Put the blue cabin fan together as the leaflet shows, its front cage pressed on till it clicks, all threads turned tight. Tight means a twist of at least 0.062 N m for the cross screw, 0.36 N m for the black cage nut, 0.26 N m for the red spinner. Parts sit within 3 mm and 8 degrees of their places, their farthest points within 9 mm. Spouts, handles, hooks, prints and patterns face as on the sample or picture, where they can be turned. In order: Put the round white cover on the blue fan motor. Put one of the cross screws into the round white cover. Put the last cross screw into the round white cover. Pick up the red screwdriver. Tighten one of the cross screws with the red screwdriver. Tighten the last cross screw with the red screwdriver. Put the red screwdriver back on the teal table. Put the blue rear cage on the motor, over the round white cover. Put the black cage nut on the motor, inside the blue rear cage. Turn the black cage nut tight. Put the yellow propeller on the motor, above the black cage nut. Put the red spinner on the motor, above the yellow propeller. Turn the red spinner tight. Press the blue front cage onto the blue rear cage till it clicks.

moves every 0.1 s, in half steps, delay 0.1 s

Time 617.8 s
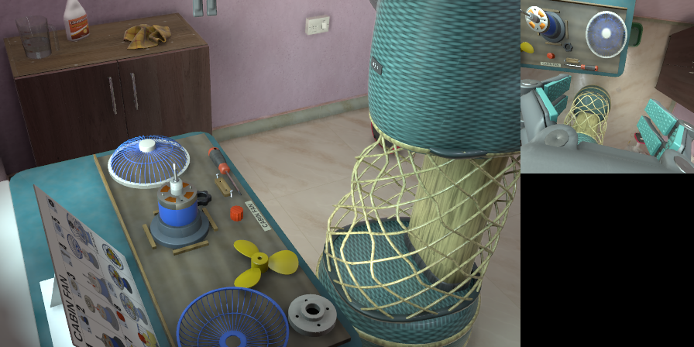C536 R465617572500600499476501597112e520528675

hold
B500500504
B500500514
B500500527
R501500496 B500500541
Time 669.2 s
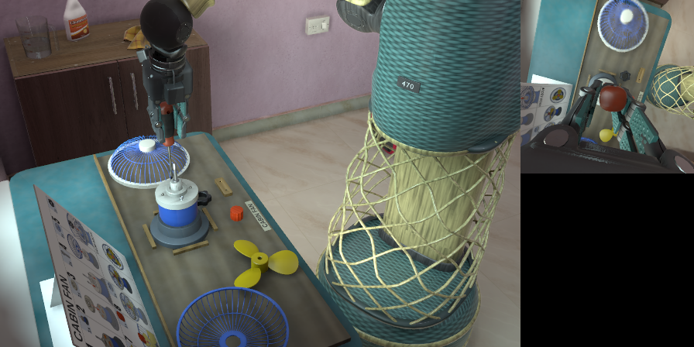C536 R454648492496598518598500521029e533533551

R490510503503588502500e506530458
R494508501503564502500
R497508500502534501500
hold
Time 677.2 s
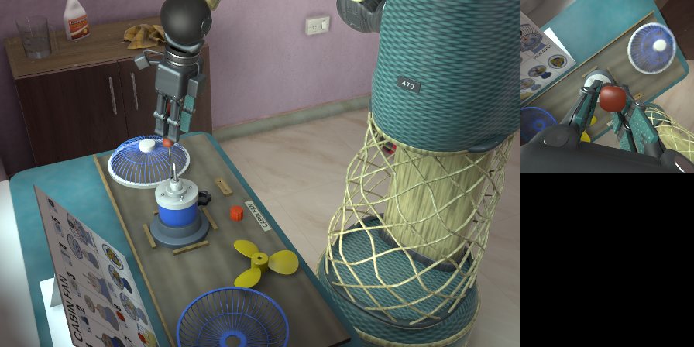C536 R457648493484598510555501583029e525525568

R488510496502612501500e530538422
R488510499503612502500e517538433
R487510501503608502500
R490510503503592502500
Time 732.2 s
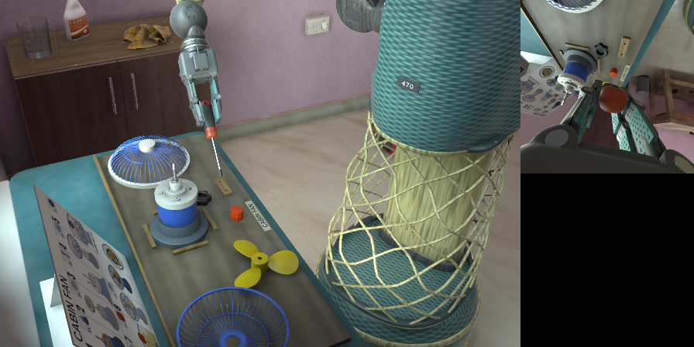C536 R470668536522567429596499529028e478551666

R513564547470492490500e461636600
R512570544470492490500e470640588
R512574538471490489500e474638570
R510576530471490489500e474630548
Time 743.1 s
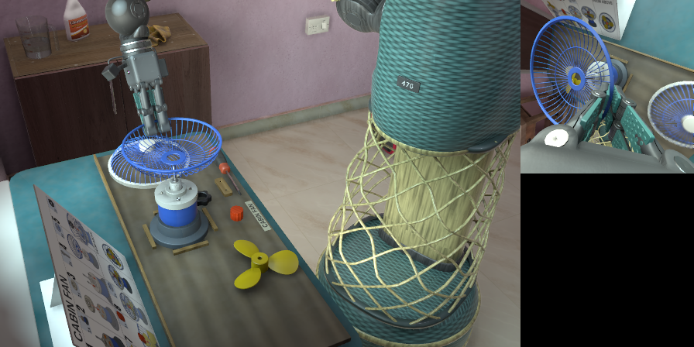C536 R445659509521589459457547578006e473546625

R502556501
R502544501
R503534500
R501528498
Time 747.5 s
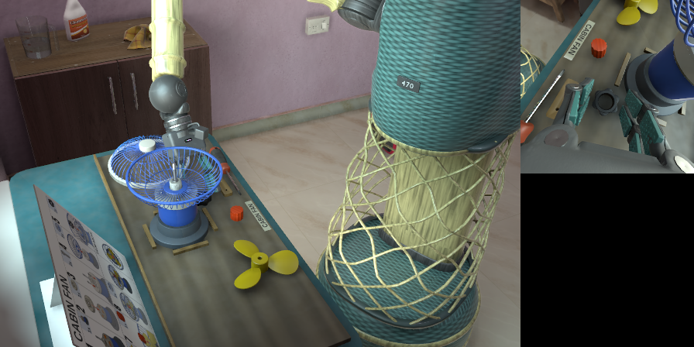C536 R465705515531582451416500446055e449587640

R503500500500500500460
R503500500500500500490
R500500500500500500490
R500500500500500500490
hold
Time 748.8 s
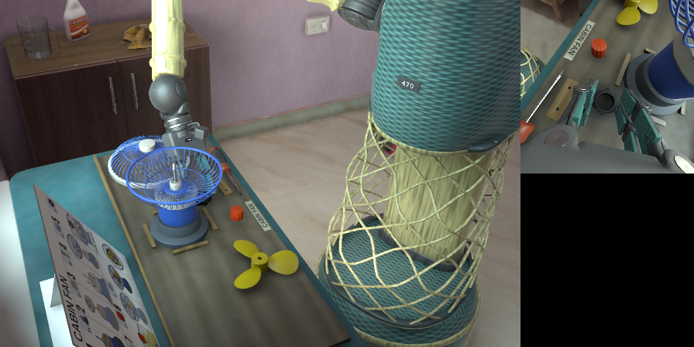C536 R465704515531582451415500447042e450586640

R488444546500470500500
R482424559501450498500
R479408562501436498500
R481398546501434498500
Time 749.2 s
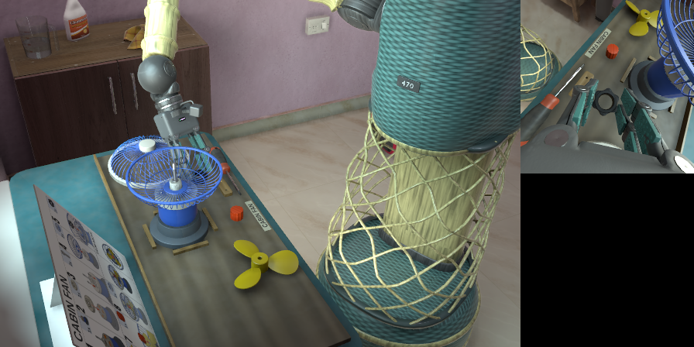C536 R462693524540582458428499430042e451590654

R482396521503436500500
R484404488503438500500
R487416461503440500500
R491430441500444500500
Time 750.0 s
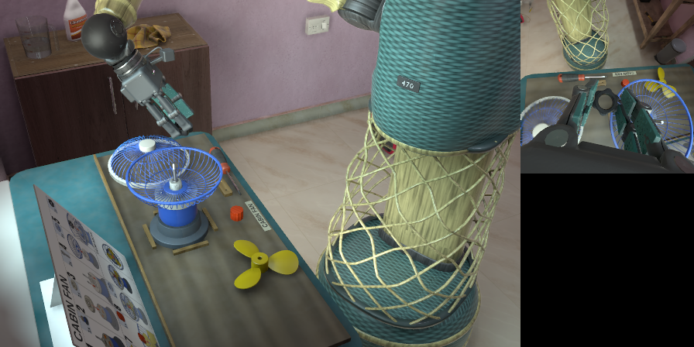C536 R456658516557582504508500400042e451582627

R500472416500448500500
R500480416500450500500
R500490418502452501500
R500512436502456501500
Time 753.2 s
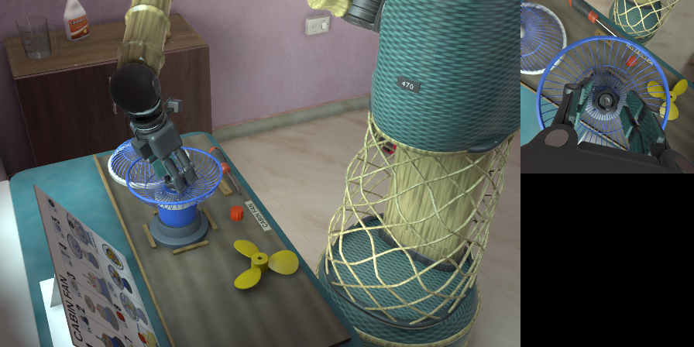C536 R456674489517597517568501427058e455581593

R503504500477500521460
R501502498488500509460
R500500500498500503460
R501498498500500500490
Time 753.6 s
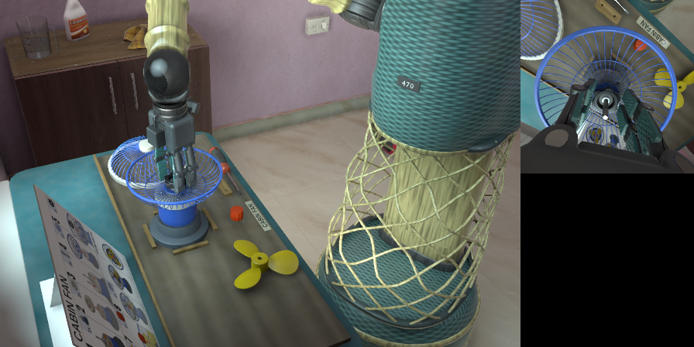C536 R456675489500600500568500427042e455576602

R501500498500508500490
R501500498502544501490
R501502498502582501500
R501502498500602500500e522468484
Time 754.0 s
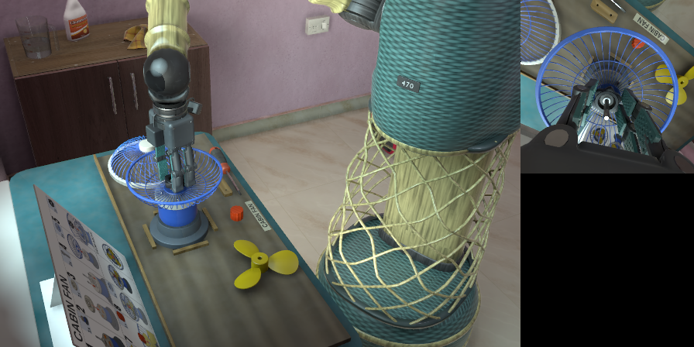C536 R456675489500600499551499414042e457573601

R500504500502608501500
R500504500502610501500e527464480
R499504502502610501500
R500506503502610501500
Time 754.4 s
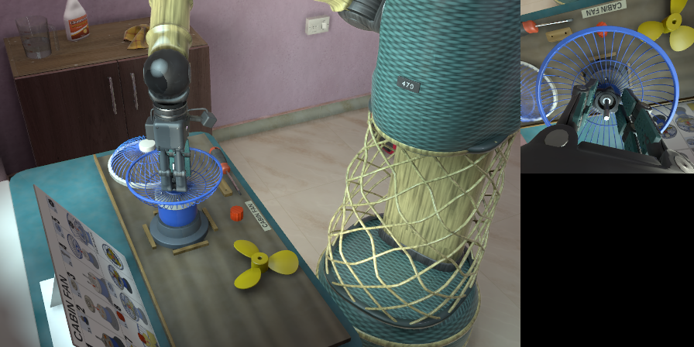C536 R457675489500600499484499401042e461567598

R499506504502612501500e536458472
R501506506502616501500
R501506506502618501500
R502506507503620500500e551454461
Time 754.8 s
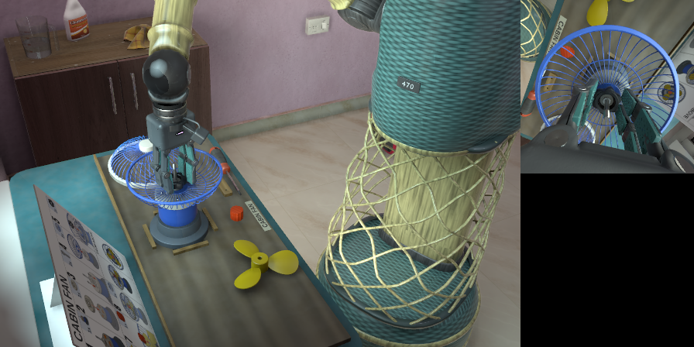C536 R456675488500600499416500446042e469558592

R504506508503622500500
R504506508503622500500e559456454
R504506508503620500500e559462449
R505506506503620500500e563466447
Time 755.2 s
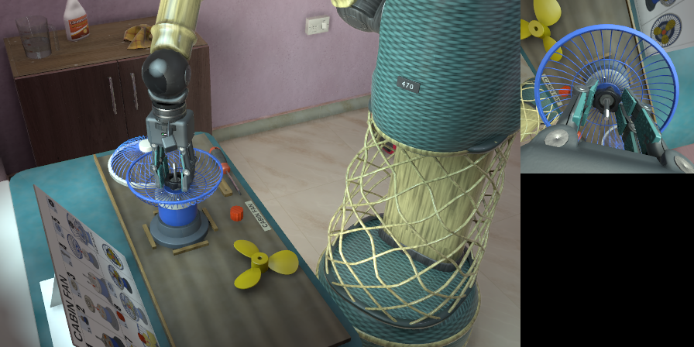C536 R456675488500600498405500532042e481548584

R507506508503622500500e567468443
R507506508503622500500
R507506508504620498500
R505506504503622500500
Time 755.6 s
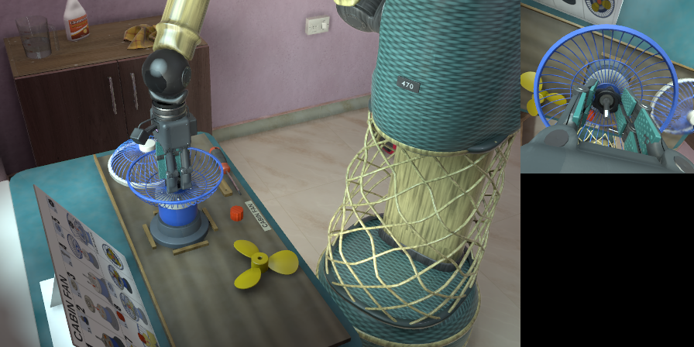C536 R456675489499600499466501594042e495540573

R506506502503622500500
R506506502503620500500e572494436
R506506499502620501500
R507504498502620501500
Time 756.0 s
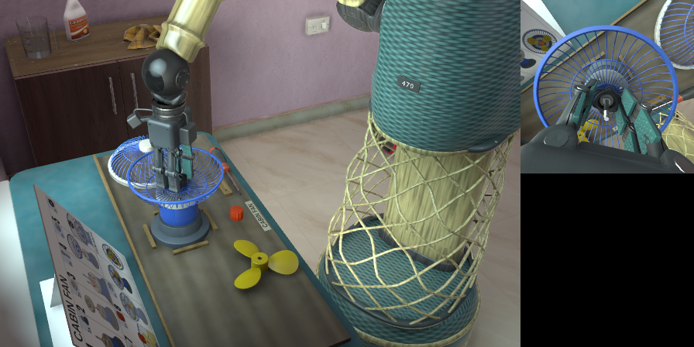C536 R456675489500600499552501585042e511537560

R505504496503622500500e573512434
R502504497502622501500
R502504497502620501500
R501504496502616501500e565526439
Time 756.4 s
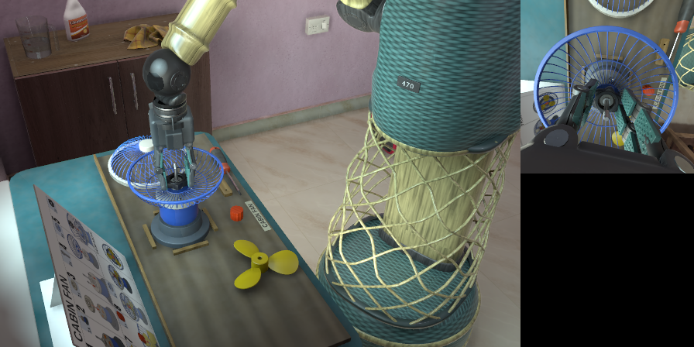C536 R456676490500600500600500501042e530540544

R501504496502606501500e538518461
R498504496502596501500e512510484
R498504496502570501500
R497504498502534501500e506506492
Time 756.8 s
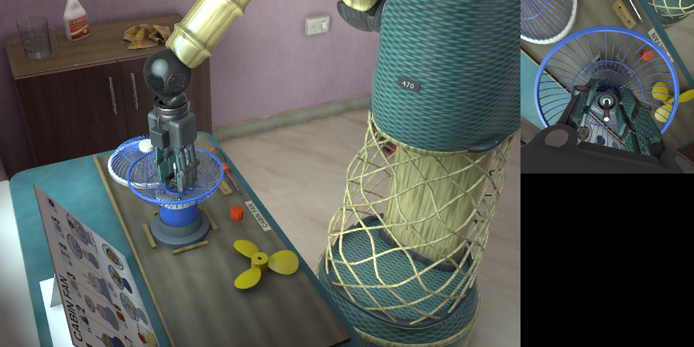C536 R457676490500600500574499433042e535542539

hold
hold
hold
R500502497502500501516
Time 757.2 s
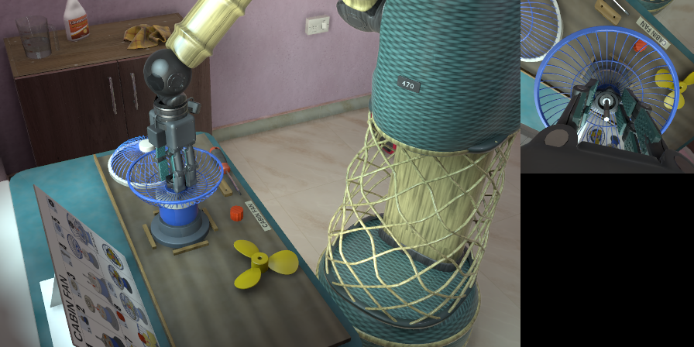C536 R457676490500600499568499427042e535542539

R501500498502492501500
R501500498503448500500
R501502498501404498500
R498502499498384499500
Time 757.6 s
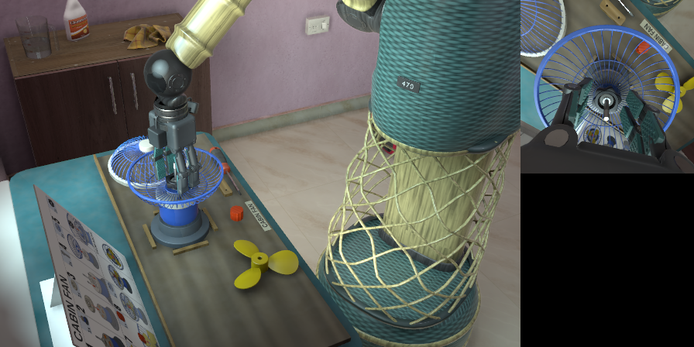C536 R457676489500600500584500446058e530540543

R498502499498380499500e425484562
R501500498501380498500
R500500500501380498500e424496563
R500500500498380499500
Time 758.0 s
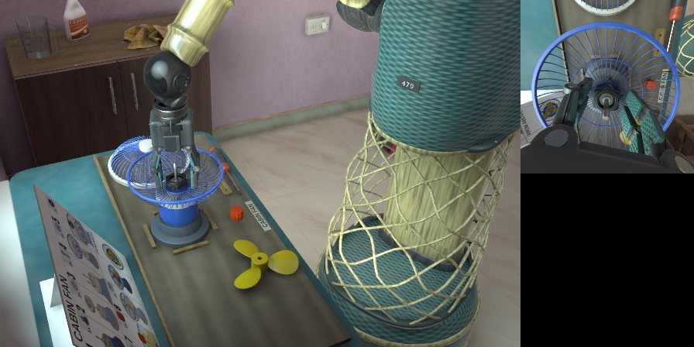C536 R457676489500600500598500521058e518538553

R500500500498380499500
R500500500500380497500e426512560
R501500498501380498500
R500500500500380500500e423522560
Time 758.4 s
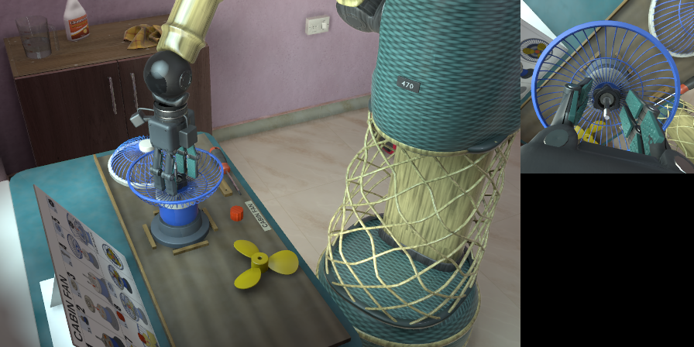C536 R457676489500600500545500590058e503539566

R500500500498380499500
R500500500500380497500
R501500498501380498500e432538552
R501500498500380500500
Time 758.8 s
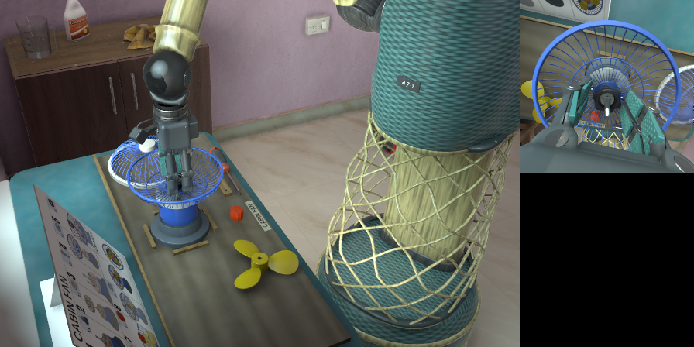C536 R456676489500600500458500591058e487544578

R500500500498380499500
R500500500500380497500e442548545
R501500498501380498500e445550541
R501502498500382500500
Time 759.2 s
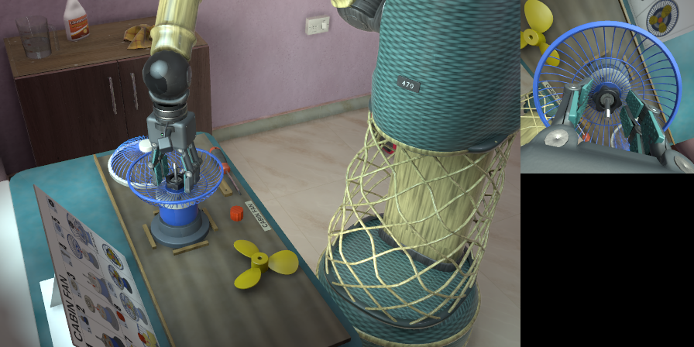C536 R456676489500600500403500523058e474553589

R501500498498384499500e456546532
R501498498500388500500
R500500500500390500500e464546526
R501500498500390500500
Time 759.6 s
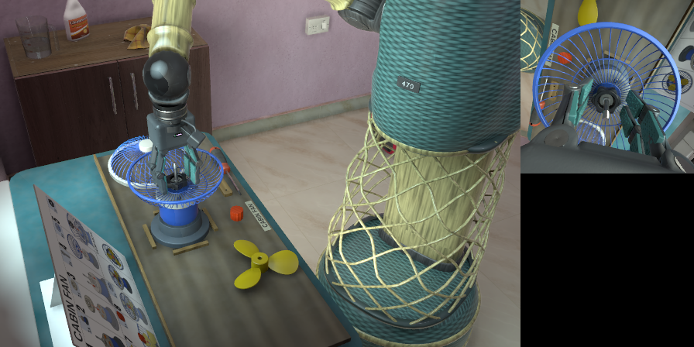C536 R456676489500600500425500433058e463565597

R502502501501390498500e469544522
R500500500501392498500
R500500500501392498500
R501498498498390499500e475538517
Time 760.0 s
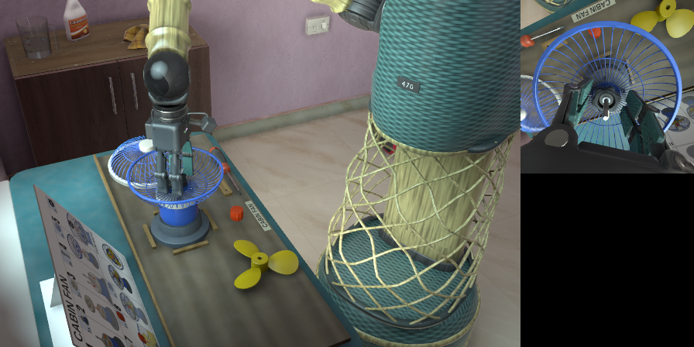C536 R456676489500600500497500400058e457574600

R503500500498390499500
R500502500500400500460e482534511
R500500500500440500460
R501498498500480500460
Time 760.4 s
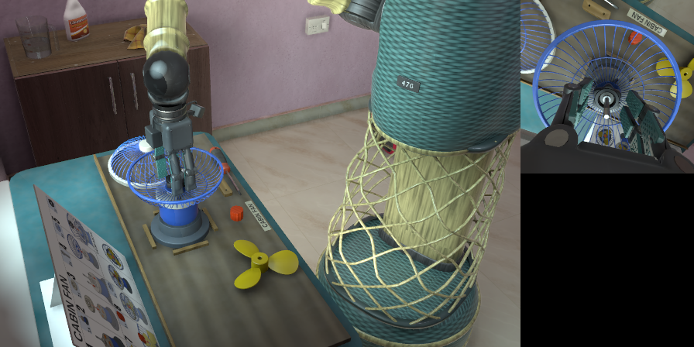C536 R456676489500600500562500421057e454579603

R503498500500498500460
R503498500500510500490
R503498500500548500490
R503500500500586500490e514474491
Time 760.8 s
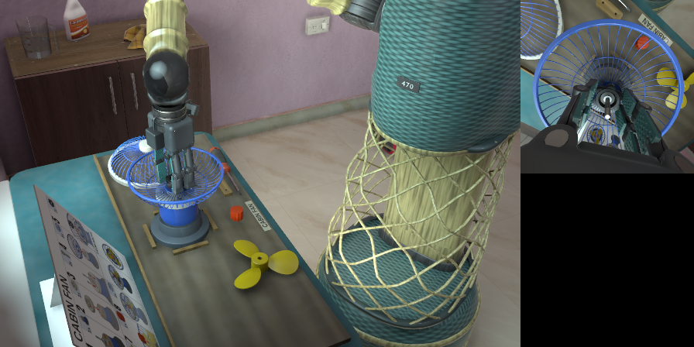C536 R456676489500600500567500426042e453580603

R504500498500606500500
R504500498500610500500e519466487
R504502498500610500500
R504502498499610502500e523464482
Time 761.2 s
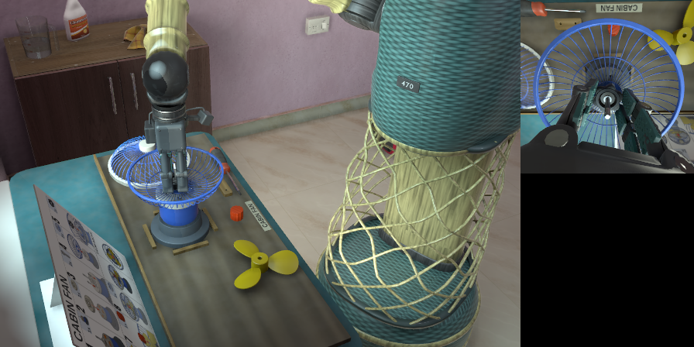C536 R456676489500600500502500400042e457574601

R505502496499612502500
R505504496500612500500e531460475
R504504495502610501500
R504504495500612503500e537458470
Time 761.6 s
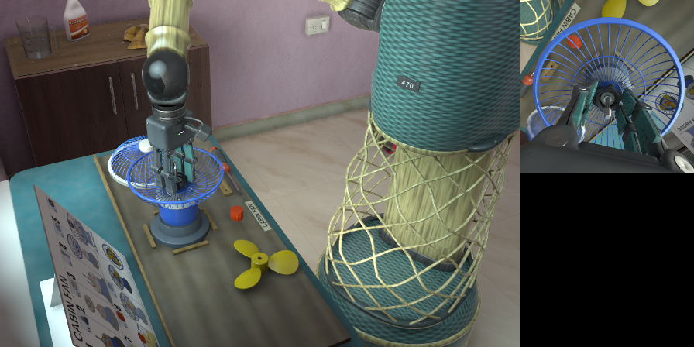C536 R456676490501600500429500430042e462566597

R504504495500616503500
R502504494500620503500
R502504494500622503500e552454456
R502504494502622501500
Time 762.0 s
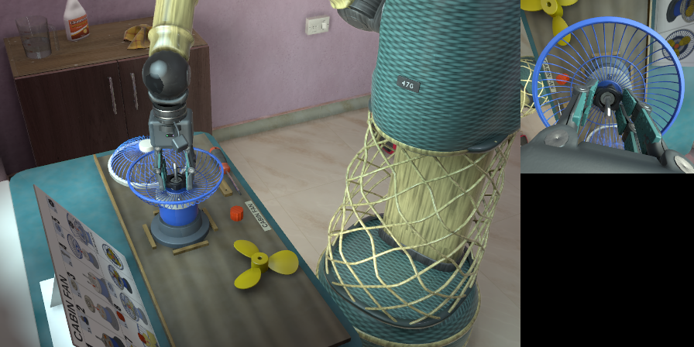C536 R456676490501600500402501518042e474554589

R501504496502622501500
R501504496502622501500e566456444
R498504496503622502500
R498504496503622502500e569468439
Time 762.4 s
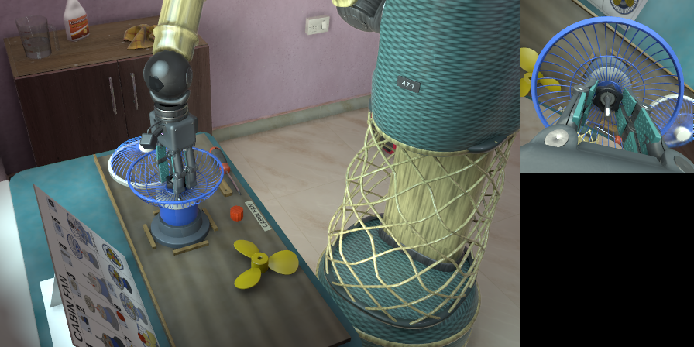C536 R457676490500600499444501583042e483546582

R497504498503622500500
R498504499503622500500
R497504500504622501500
R497504500504622501500e574488433
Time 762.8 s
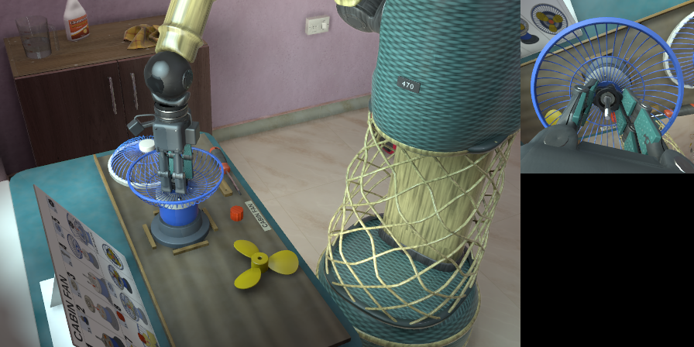C536 R457677489500600499529501596042e498540570

R499504502503622500500
R499504504503622500500
R499504504503622500500e575504431
R501502506503622500500
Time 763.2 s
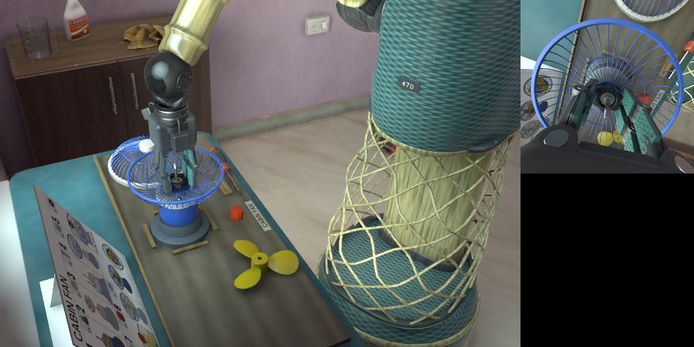C536 R457677488500600499596501526042e517538554

R501502506503622500500e570516435
R502502507503622500500
R504502505503612500500
R504502505504568498500
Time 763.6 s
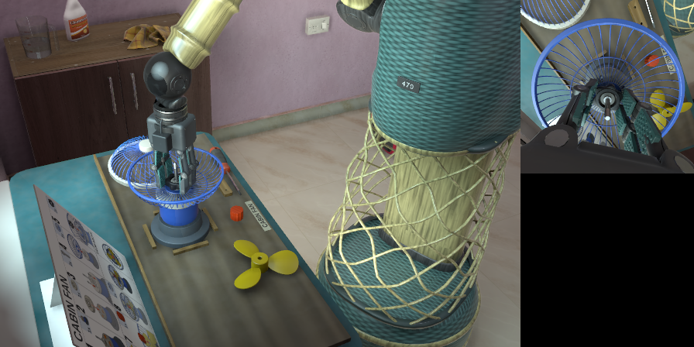C536 R456677489499600499587500451042e529540544

R504502505502524497500
R504502505
hold
R505502504501500498516
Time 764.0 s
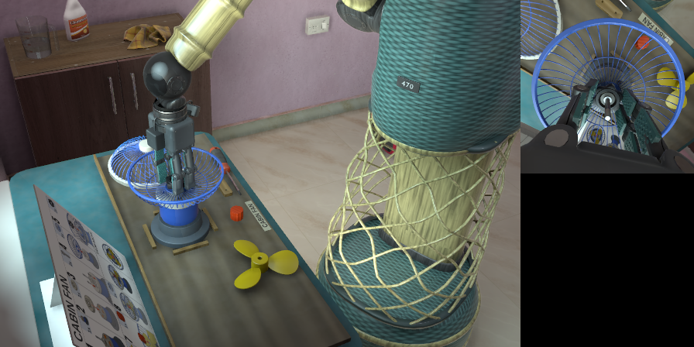C536 R456677489499600499568500427042e534542539

R503500502
R502498501501488498500
R500496500501446498500e466488530
R503498502501402498500
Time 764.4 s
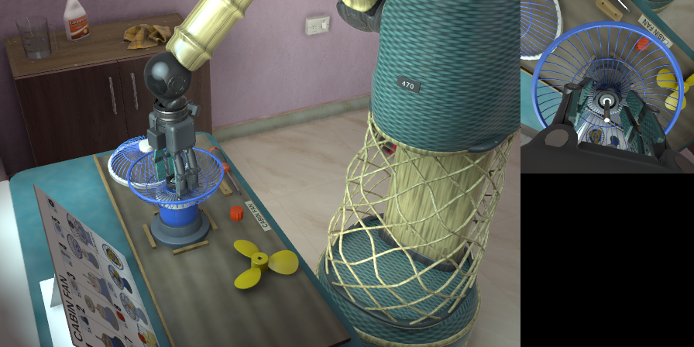C536 R457677489500600500571500429058e534542539

R500498503501382498500e429478562
R502498501500380497500
R501500498500380497500
R500502500498380499500
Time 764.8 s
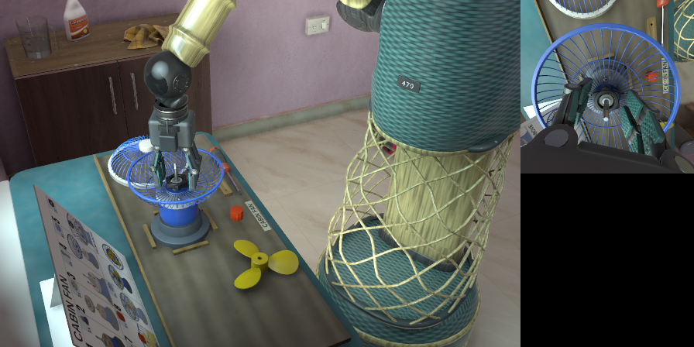C536 R457676489500600500600500501058e520538551

R500500500498380499500e427502563
R500498500500380500500
R500500500500380500500e424514563
R501500498501380498500
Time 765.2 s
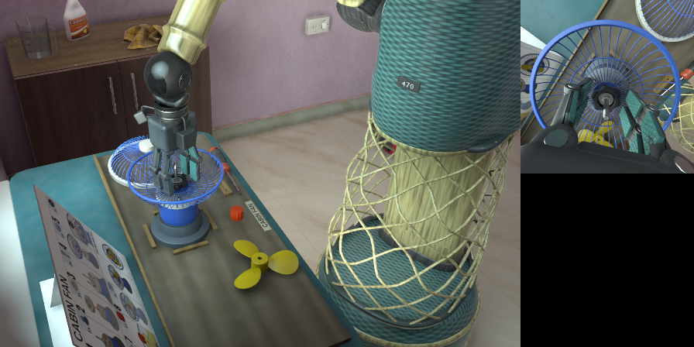C536 R457676489500600500561500579058e505538564

R500500500500380497500
R500500500500380497500e427530558
R502500501500382500500
R501500498500380500500e432538552
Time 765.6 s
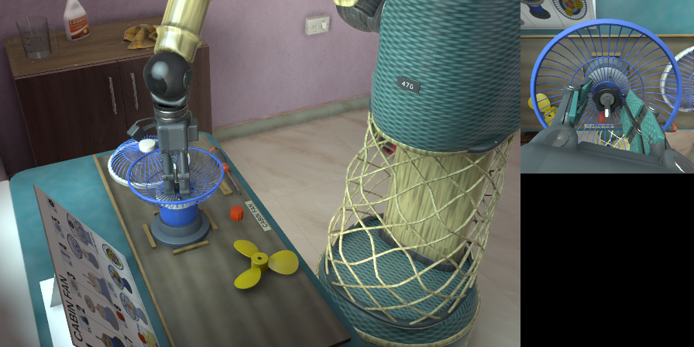C536 R457676489500600500476500597058e489543577

R501500498501380498500
R500500500500380497500
R500500500500380497500e441548546
R501500498500382500500
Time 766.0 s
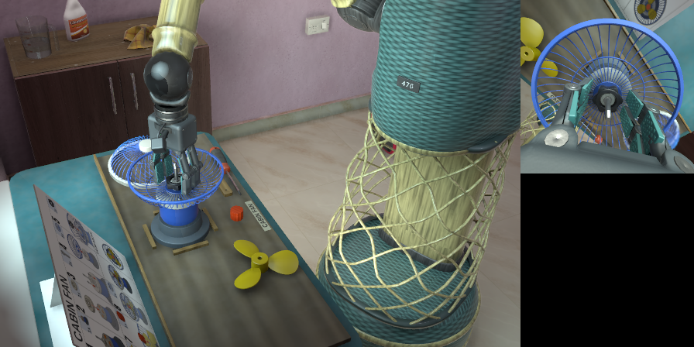C536 R457676489500600500409500542058e476552587

R500500500500384500500e452548534
R503500500500384500500
R500500500498388499500e460546530
R500500500500390497500
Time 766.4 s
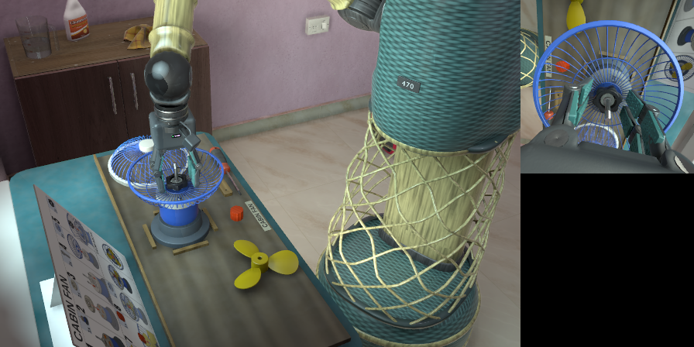C536 R457676489499600500415500448058e464564596

R500500500501390498500e469544522
R503500500500390500500
R503500500500392500500e474540518
R501498498500390500500
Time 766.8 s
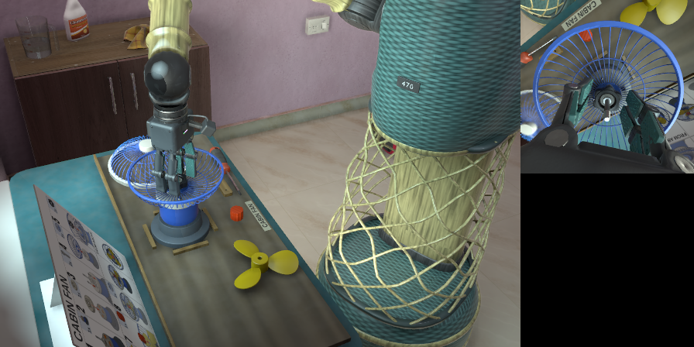C536 R457676489500600500470500405058e459571600

R500500500501392498500
R501500498501394498500e481534513
R500500500500404500460
R500500500498442499460
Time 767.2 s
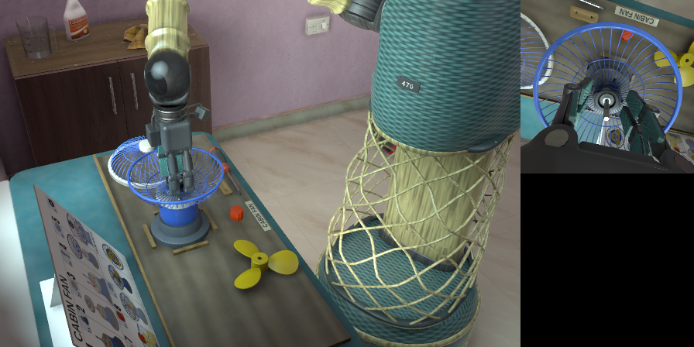C536 R457676489500600501548500412058e454578602

R502500501500480500460
R503500500500498500460
R503500500500512500490
R503500500500548500490e506490495
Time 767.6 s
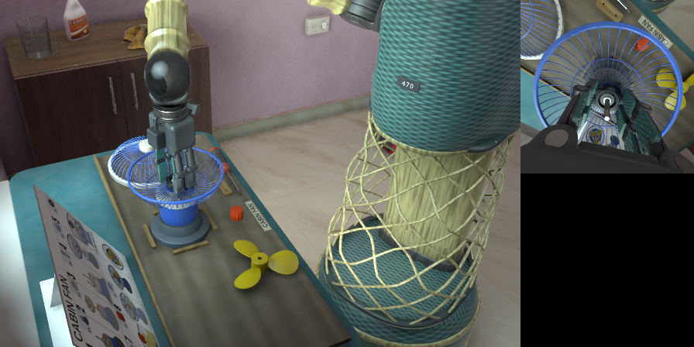C536 R456676489500600500569500427042e453580603

R503502500500586500490
R503502500500606500500e515472489
R503504500500610500500
R503504500500610500500e521466485
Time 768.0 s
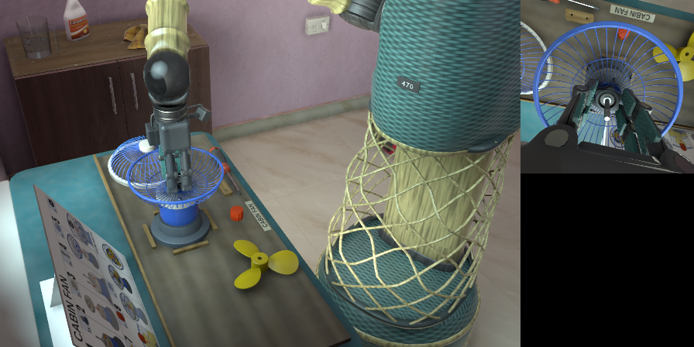C536 R456676489500600500522500402042e456576602

R503504500499610502500
R503506500499610502500e526462482
R503506500502612501500
R503506500502612501500e531460475
